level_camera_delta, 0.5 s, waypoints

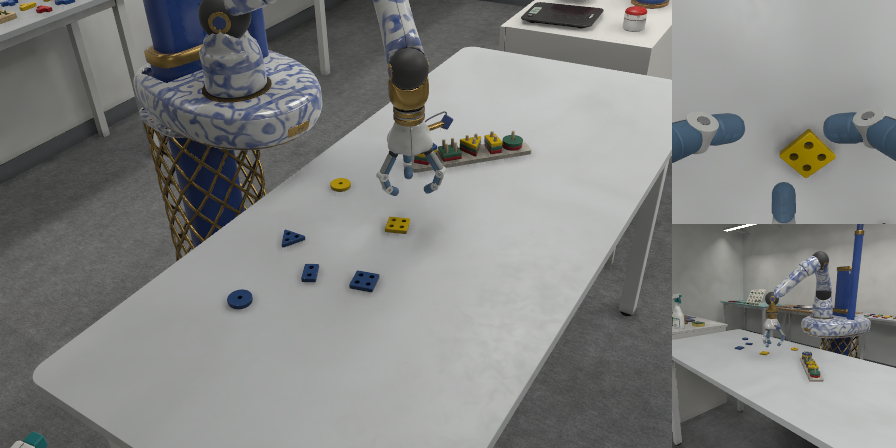R 93 766 1218, 0 100 1, 1 1 -100, 59, tips 0 -37 139, 32 19 139, -32 19 139. Base. Camera 833, -4 57 82, 100 7 0

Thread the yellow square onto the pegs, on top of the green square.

R464532450500503501501t500501499i499499500m501499499 B500500500
